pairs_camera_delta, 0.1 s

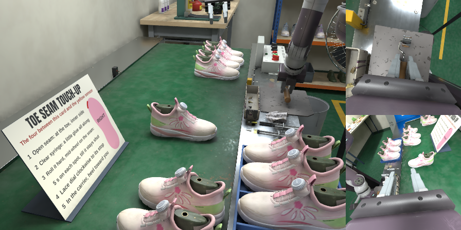R 165 -350 1100, -4 84 -54, -99 5 15, 40. L 458 -104 1221, 12 55 83, 96 13 -23, 21. Base. Camera 512, 0 -89 -46

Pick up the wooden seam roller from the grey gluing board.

R: position x=+0 y=+0 z=+0 | L: position x=+1 y=-28 z=-15 rotation rx=+0.0 ry=+0.1 rz=+0.0 grip=-21 | base forward=+0 left=+0 turn_left=+0.0
